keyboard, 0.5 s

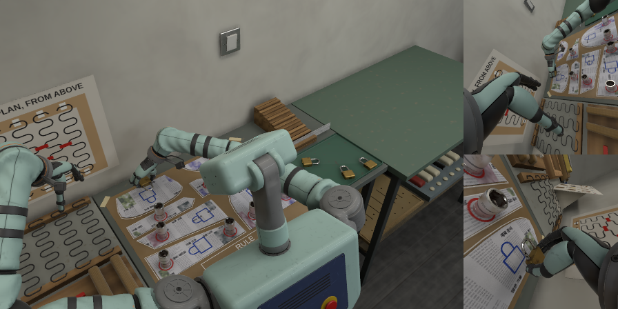R -326 934 950, -19 94 27, -82 1 -58, 35, tips 13 15 104, 17 62 105, 3 62 105. L -402 660 641, 0 100 0, -13 0 -99, 81, tips 13 10 103, 18 -89 104, 3 -90 105. Base. Camera 1800, -2 65 76, 100 3 0

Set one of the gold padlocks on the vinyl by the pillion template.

R> a5 f47 q1 x15 thumb -1 1 0 L> d1
